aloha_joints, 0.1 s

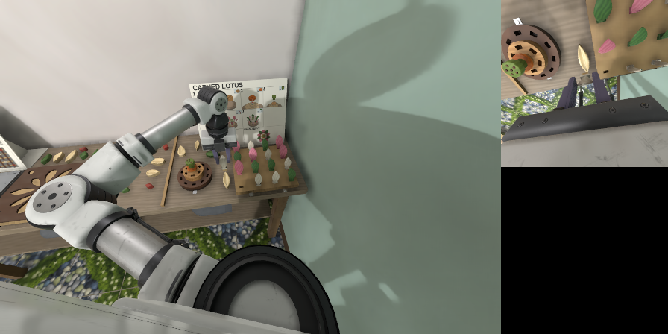R joints -80 94 81 111 80 99 129, 648 181 934, -5 -2 -100, 31 -95 0, 29. Torso joints 597. Base. Camera 247 13 1385, 64 10 -76, 16 -99 0
[-1.388, 1.647, 1.414, 1.941, 1.401, 1.722, 2.259, 0.27, 0.597, 0.000, 0.000, 0.000]

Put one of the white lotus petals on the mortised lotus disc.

[-1.387, 1.683, 1.471, 1.754, 1.387, 1.712, 2.447, 0.25, 0.601, 0.000, 0.000, 0.000]
